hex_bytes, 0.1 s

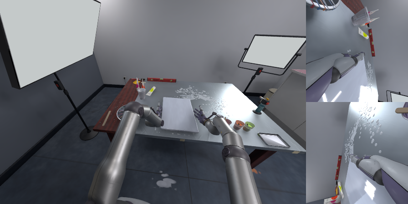R 349 598 695, -70 -14 70, 51 58 63, 39, tips 75 96 95, 32 145 119, 6 158 124, -22 155 112. L 125 599 735, 85 -16 50, 32 -58 -75, 38, tips 76 -97 95, 32 -146 119, 5 -156 125, -21 -152 115. Camera 1459, 0 59 80, 100 0 0

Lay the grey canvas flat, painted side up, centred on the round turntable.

87E80F7E083994E94DA718008008008008008008008008008007E98128817F97DB7B59476A3A6780080080080080080080080080080080F80B
